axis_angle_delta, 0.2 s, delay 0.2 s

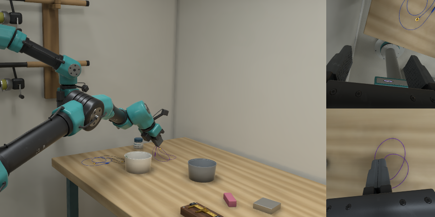R 930 32 74, 63 0 -78, -1 -100 0, 0. L 629 278 206, 0 0 -100, 0 -100 0, 94. Camera -269 -1138 521, 71 68 -17, 69 -72 3

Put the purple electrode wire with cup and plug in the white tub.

right position: -0.3 -0.1 1.7; rotation: -0.39 -0.90 -0.22 0.1; gripper: 0.2
